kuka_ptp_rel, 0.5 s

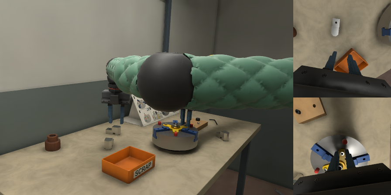R joints 84 25 -90 107 -97 89 -4, 691 48 105, 0 -1 -100, -100 8 0, 20. L joints 91 52 -93 92 90 -87 -20, 850 351 150, 0 0 -100, -87 -50 0, 35. Torso joints 688. Base. Camera 208 1048 451, 57 -80 -21, -81 -59 5

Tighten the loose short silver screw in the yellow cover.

R: PTP_REL {A1 1.45, A2 -0.03, A3 -1.74, A4 -0.12, A5 1.07, A6 -1.60, A7 -58.30}
